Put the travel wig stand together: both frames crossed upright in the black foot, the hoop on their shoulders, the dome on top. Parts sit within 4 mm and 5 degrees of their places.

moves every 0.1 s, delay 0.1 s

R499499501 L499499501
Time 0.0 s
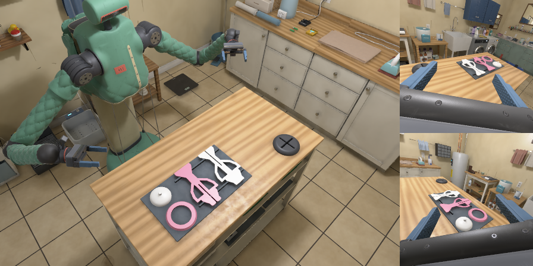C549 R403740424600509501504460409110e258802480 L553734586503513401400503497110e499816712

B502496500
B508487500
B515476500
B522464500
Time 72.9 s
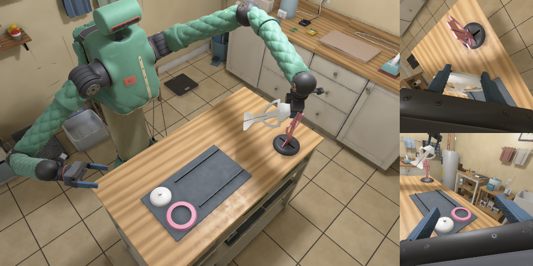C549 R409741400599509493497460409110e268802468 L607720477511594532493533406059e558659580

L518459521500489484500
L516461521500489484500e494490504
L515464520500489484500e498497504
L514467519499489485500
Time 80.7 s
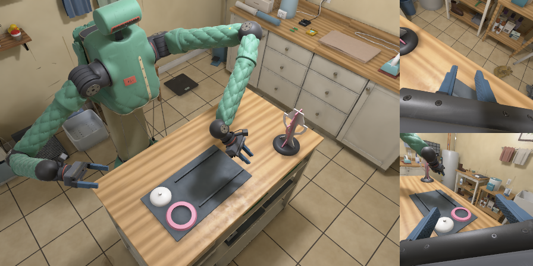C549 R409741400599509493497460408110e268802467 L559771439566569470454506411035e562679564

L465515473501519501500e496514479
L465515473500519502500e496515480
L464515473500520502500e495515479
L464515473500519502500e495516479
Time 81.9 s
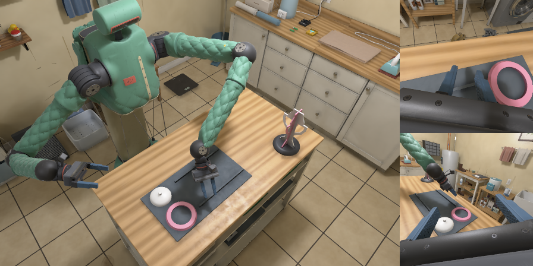C549 R409741400599509493497460408110e268802467 L513792403518573435403502476035e554693540

L464515475501519502500e483514472
L470511479500516501500e483511474
L476508484500513501500
L485504492500508501500
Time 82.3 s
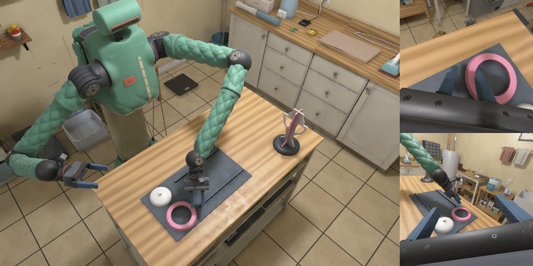C549 R409741399599509493497460408110e268802467 L500797395503574433400501497035e549696533

L495500498
hold
hold
L501509498
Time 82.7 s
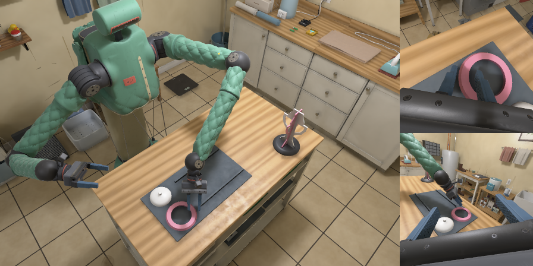C549 R409740400599509493497460409110e268802467 L498798393499574433400500502035e547697531

L501519493e493521485
L500523493500499501500e493523485
L500519495499499501497e494519488
L500513499499500500500e495516490
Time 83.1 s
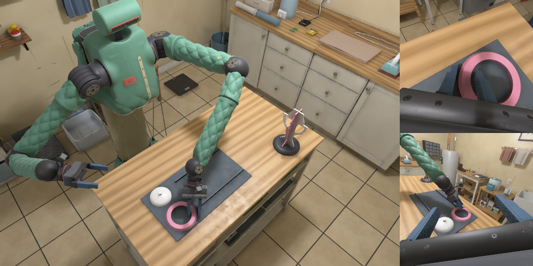C549 R409741399599509493497460408110e268802467 L498806390499575433400499501035e546702528

L500505502
L500500503500500500497
hold
L499499501500500500497
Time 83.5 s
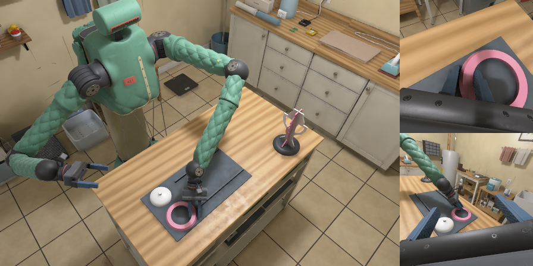C549 R409740400599509493497460409110e268802467 L498809390499574433400500501029e546706527

hold
L500499502500500500497
hold
L500496502500500500497
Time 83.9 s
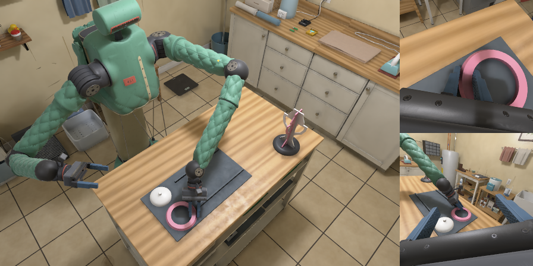C549 R409741400599509493497460408110e268802467 L498809390499574433400500501025e546705527

L501484503
L504469505e497479502
L515460513500501500497e502470511
L526459521e508468521
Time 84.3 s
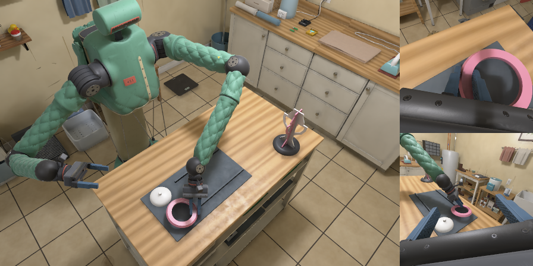C549 R409741399599509493497460408110e268802467 L501799392499574433400500502022e547697531

L533464527500502500497e513472528
L535467527e513476529
L536469528500502500500e512477530
L535470528e512481531
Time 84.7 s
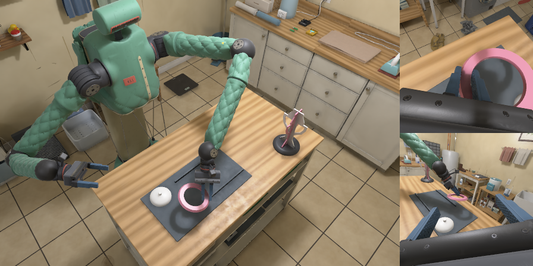C549 R409740400599509493497460409110e268802467 L515785402497574433400500504021e554684546

L537469529500502500500e514484534
L536470529e515490534
L538470530500502500500e517496537
L537473530501502500500e518504537
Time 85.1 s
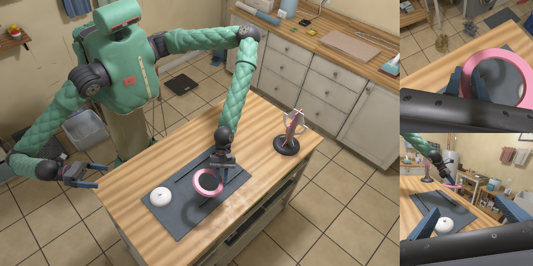C549 R409740400599509493497460409110e268802468 L529774412496574433400500506021e559678559

L538473530500502501500e519509539
L538474530500502501500e519513539
L539475531500502500500e518515538
L539475531500502500500e516516537
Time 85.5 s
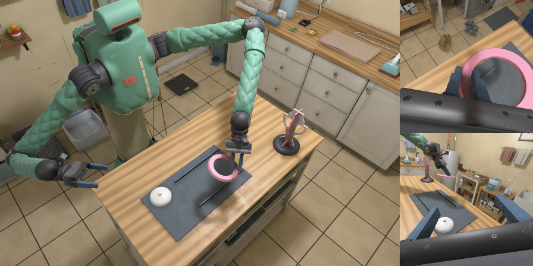C549 R409740400599509493497460409110e268802467 L546763425493574433400500509021e567679577

L539477531500502500500
L540478531500502500500
L540479531500502500500
L541479532500502500500
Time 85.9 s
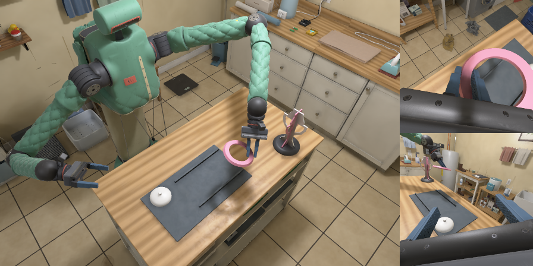C549 R409740400599509493497460409110e268802468 L566753439491574434401500513021e575686600

L541481532500502500500e507515528
L542482533500502500500e505512526
L541483533500502500500
L541484532500502500500
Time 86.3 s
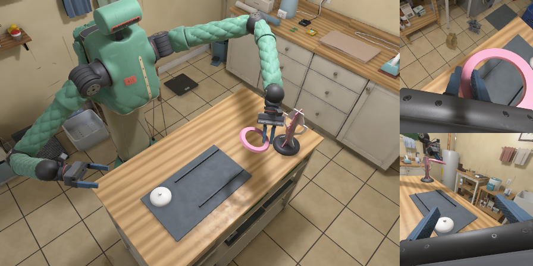C549 R409741400599509493497460409110e268802468 L581746450490574434401500516021e577689611

L542486533500502500500
L542487533500502500500
L543489534500502500500e502511515
L542490533500502500500e501508513
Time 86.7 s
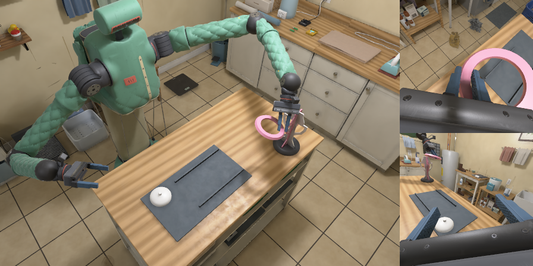C549 R409740400599509493497460409110e268802468 L602741465487574434402500519021e579696625

L542490533500502500500
L543492534500502500500
L543493534500502500500
L544495534500502500500e502509502
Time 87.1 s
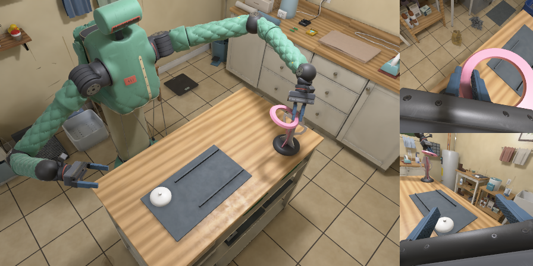C549 R409741400599509493497460409110e268802468 L618738477485574435402500522021e579699630

L543497534500502500500e501506501
L541498533500502500500
L531505526
L519512516500501500500
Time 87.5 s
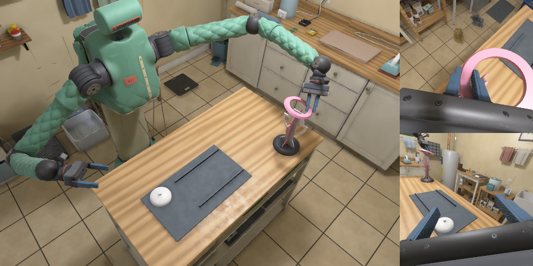C549 R409740400599509493497460409110e268802468 L636737490483574435403500525021e579702634

L508510507
hold
hold
hold
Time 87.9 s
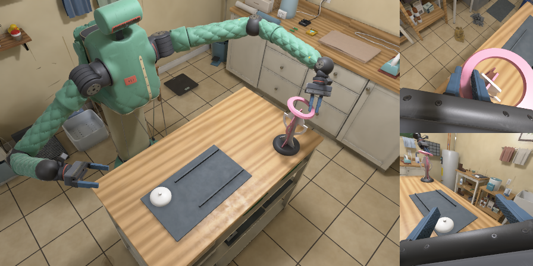C549 R409740400599509493497460409110e268802468 L640741492483574435403500526021e580705635

hold
hold
L499499500
hold
L499498500
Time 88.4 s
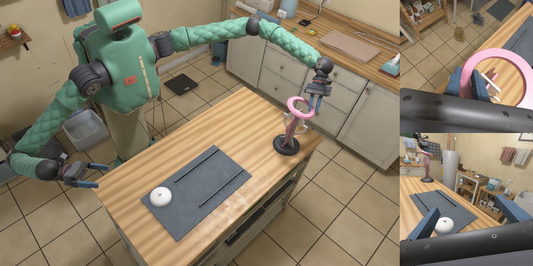C549 R409740400599509493497460409110e268802468 L639741492483574435403500526021e580705635

hold
hold
hold
L498500501499501496500
L497502500498503492500
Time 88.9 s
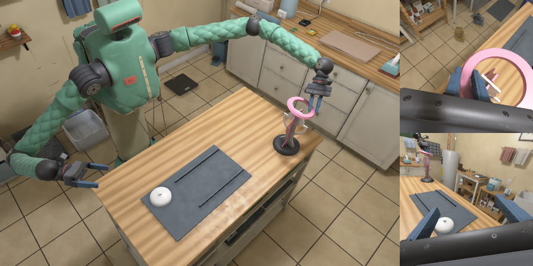C549 R409740400599509493497460409110e268802468 L639741492483574435403501526021e580705634

L497502500497503490500
L497503500497503489500
L497506501497503489500
L497511500497504490500
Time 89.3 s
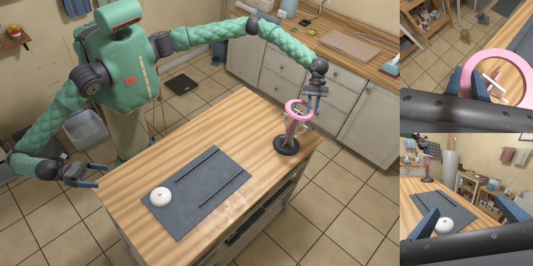C549 R409740400599509493497460409110e268802468 L638743492492573432406518530021e579706639

L498521501498502494500
L499528501e502509496
L500527501
L499520501
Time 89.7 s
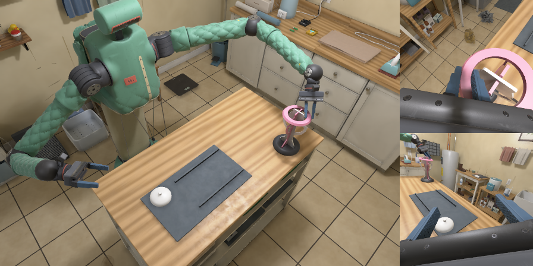C549 R409740400599509493497460409110e268802468 L638754491495572431408524531021e579710641

L499513501
L499506501
hold
hold
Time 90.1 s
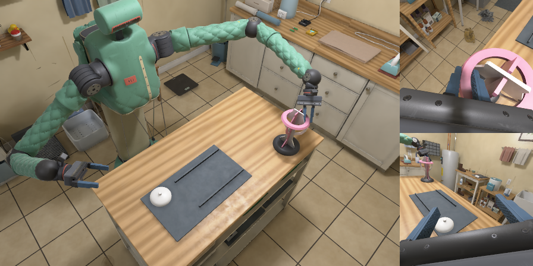C549 R409740400599509493497460409110e268802468 L638758491495572431408524531021e580711641

L499499501500500500510
hold
hold
hold
L499496503
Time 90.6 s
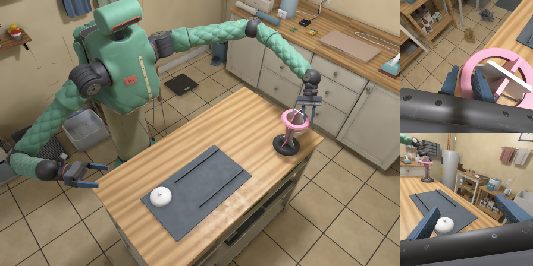C549 R409740400599509493497460409110e268802468 L638758492495572431408523531031e580712641

L499487511
L499475519
L497463515
L494457502500499501500
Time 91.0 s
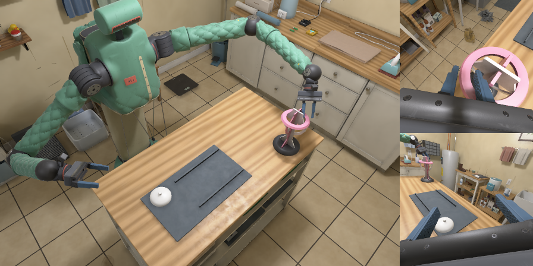C549 R409740400599509493497460409110e268802468 L638752496495572431408524531031e579711644

L486461480501498501500e502481478
L479469463501497501500e504479466
L471476456501497502500e503481465
L465482459500497502500e502484469
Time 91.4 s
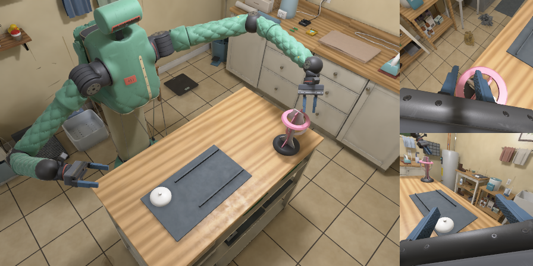C549 R409741400599509493497460409110e268802467 L630737484496573432406521528031e579701637

L459486462499497502500e501486473
L456492465500497502500e500487474
L454497468500497502500e500488475
L453501470500497502500e500490476
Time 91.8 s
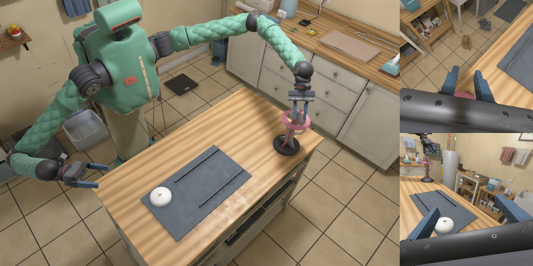C549 R409740400599509493497460409110e268802468 L614733470497573432405519524031e578696630

L451504471500497502500e499488476
L451507474500497502503e498488476
L450509476500497502500e498488476
L449510478500497502500e497487474
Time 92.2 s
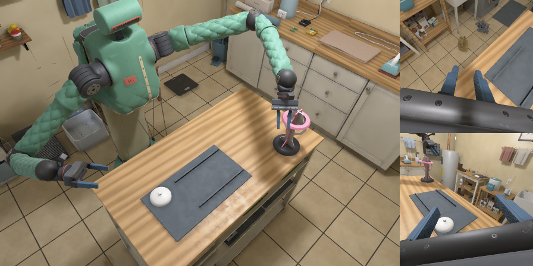C549 R409741400599509493497460408110e268802468 L591737457498573432403516519034e577689621

L449511479500497502500
L449514480500497502500
L449513480500497502500
L449515482500497502500e494487467
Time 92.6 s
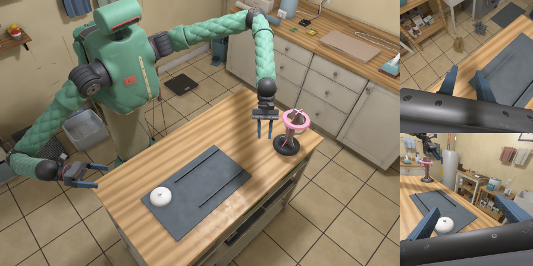C549 R409741400599509493497460408110e268802468 L572742449499573432402513515034e576684614

L450516483500498502500e493486466
L448517484500498502500
L450516484500497502500
L450518485500497502500
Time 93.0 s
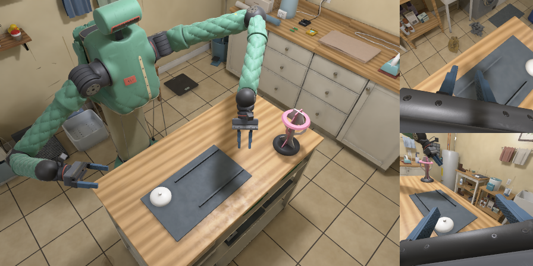C549 R409741400599509493497460408110e268802468 L550749441500573432401510512034e572677601

L449519485500497502500e490495459
L449519486e490498458
L448519486500498501500e490501457
L450520487500497502500e492508458
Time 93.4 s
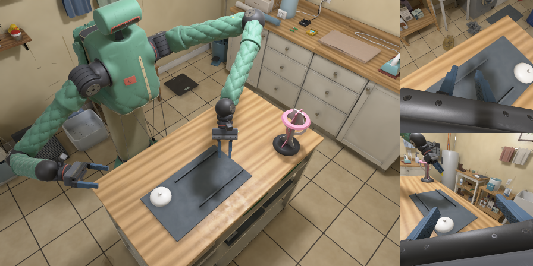C549 R409740399599509493497460408110e268802467 L526759434501574432401508507034e567674583

L449520488500497502500e492513457
L450520488500497502500e491516457
L450520488e490517456
L449522489500498502500e488520455
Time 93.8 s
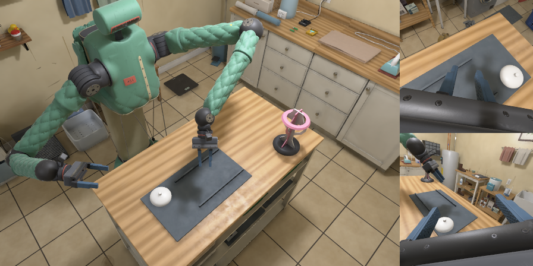C549 R409741400599509493497460408110e268802467 L507767429502574433400506504034e564677570

L449521489500497502500e486520454
L450522489500497501500e485523454
L450521489499498501500e483522455
L450522489500498502500e481524455
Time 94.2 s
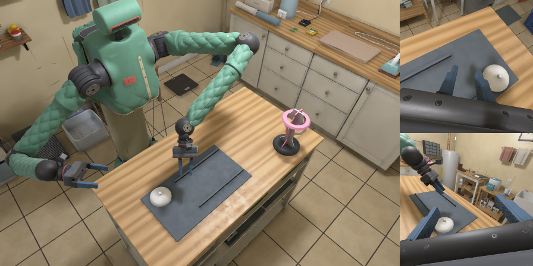C549 R409740400599509493497460408110e268802467 L486777423503574433400504500034e559685553

L450521489500498502500e479525456
L450522490500497502500e477527456
L454521492e476524460
L461517493499498501500e478521466
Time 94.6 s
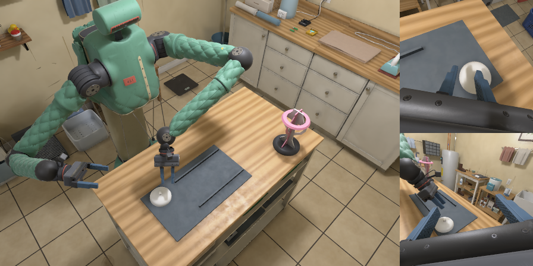C549 R409741400599509493497460408110e268802467 L465787419503575433400501496034e550694536

L477509497
hold
L500499502
L501499502
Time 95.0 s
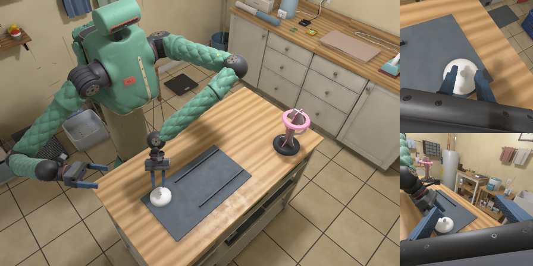C549 R409741400599509493497460409110e268801467 L456790417504574433400500495034e545699527

hold
hold
L501509496
L502519493501500500500
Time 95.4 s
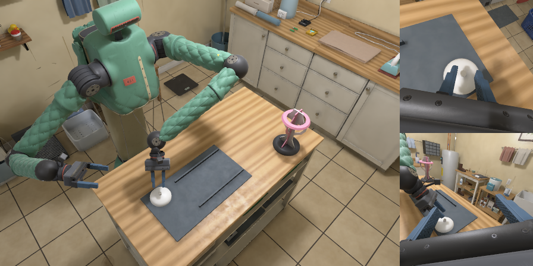C549 R409741400599509493497460408110e268802467 L456791417503574433400500495034e545699527

L502522493e494517489
L501518496500500500492e495514491
L500512499
L499506501
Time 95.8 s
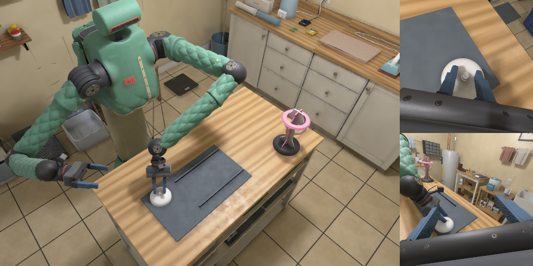C549 R409741399599509493497460408110e268802467 L457800414503575434400500495034e544705525

hold
hold
L500498502500500500474
hold
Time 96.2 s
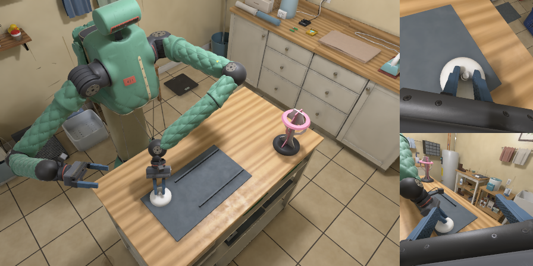C549 R409741400599509493497460409110e268802467 L457801414503575434400500495016e544707524

hold
L500499501
L500496501
L502483502
L507469505e502480507
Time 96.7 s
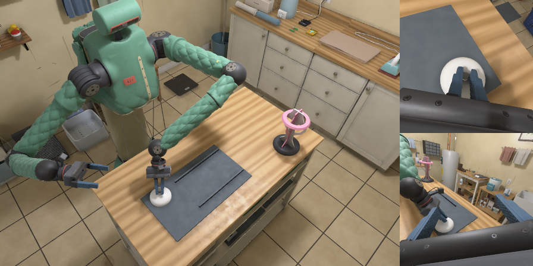C549 R409741400599509493497460408110e268802467 L457800414503575434400500495014e544707524

L521464512500498500500e510474518
L535466520500497500500e518476529
L544471524500497500500e522480535
L548473524500496500500e523483538
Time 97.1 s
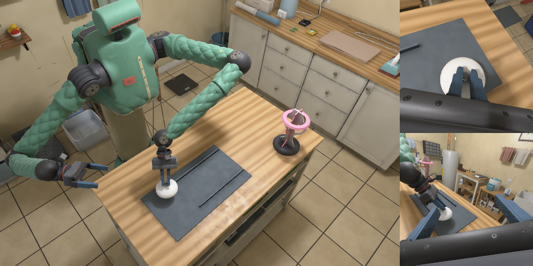C549 R409741400599509493497460409110e268802467 L468787419505575434400500492014e549697533

L546475524500496500500e521484538
L546475524500496500500e519484539
L546475525500496500500e517484540
L547475525500496500500e516486541
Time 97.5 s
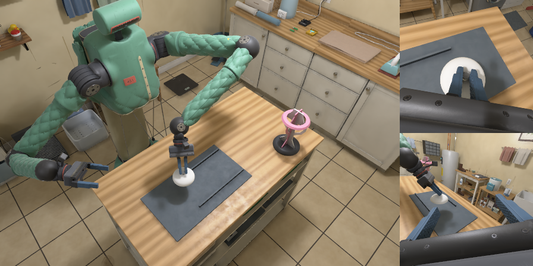C549 R409741400599509493497460408110e268802467 L488776428509575434401500487014e559689551

L547475525500496500500e515487542
L548475525500496500500e513487542
L547476525500495500500e511489541
L547476525500495500500e510491541
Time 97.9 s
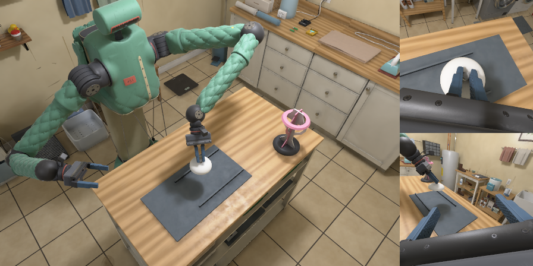C549 R409740400599509493497460409110e268802467 L510765439513574435402500480014e568681576

L547476525500496500500e509493541
L548477525500496499500e507493540
L547478525500496499500e506495538
L547477525500496500500e505497538
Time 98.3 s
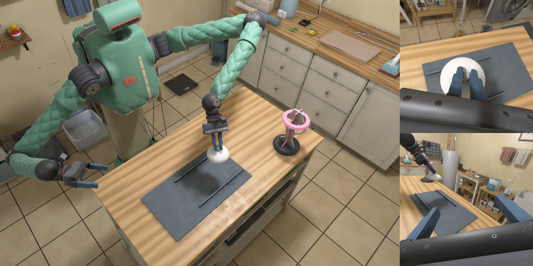C549 R409741400599509493497460408110e268802467 L531756449517574435403500474014e571677595

L547478525500496500500e504498537
L548478526500495500500e503500536
L549478526500495500500e502501535
L549478526500496500500e501502533
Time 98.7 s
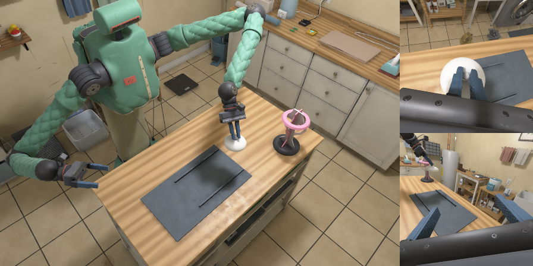C549 R409740400599509493497460409110e268802467 L551747459521574437405500468014e573677613

L549480526500496500500e501503531
L548480526500496500500e501505529
L548481526500496500500e500505526
L549482527500495499500e500507525
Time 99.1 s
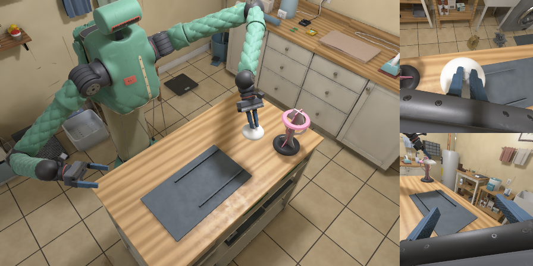C549 R409740400599509493497460409110e268802468 L569740468524575438407500464014e573678624

L549482526500495499500e500507523
L549483527500496500500e499506521
L550484527500496500500e499507519
L550485527500495500500e500508516
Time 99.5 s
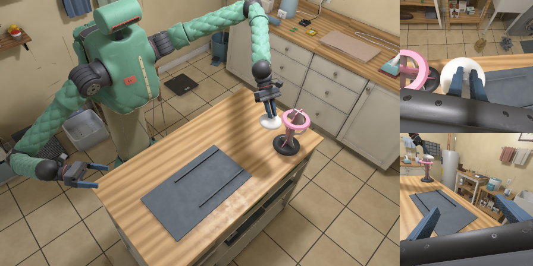C549 R409741400599509493497460409110e268802468 L590734478528575439409500458014e573680637

L549488526500495500500e500507513
L550490527500496500500e500508512
L551493528500496499500e501510511
L548497526500495499500e502511507
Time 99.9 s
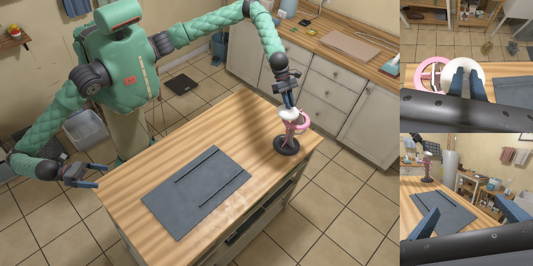C549 R409741400599509493497460408110e268802468 L614729490532575442412500452014e572685647

L537505520e502509503
L524513514500498500500e502507500
L511509507e502504498
hold
